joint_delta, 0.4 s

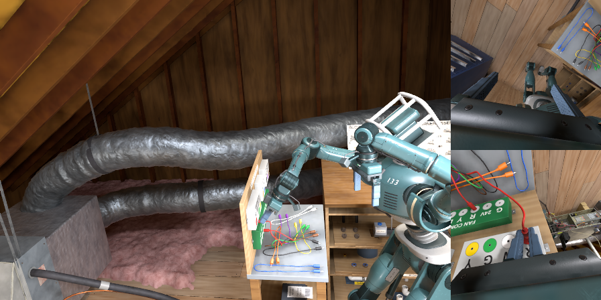R joints 112 12 -109 77 81 -76 -95, 616 -68 235, 53 -18 -83, 33 94 1, 12. L joints 160 47 -118 98 -42 111 -132, 330 250 448, 0 0 -100, 0 -100 0, 110. Torso joints 376. Base. Camera 886 1316 1038, -10 -94 -32, -98 14 -11

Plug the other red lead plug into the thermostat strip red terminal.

R490494500466496509476488 L497498499497499499498500 B500500500
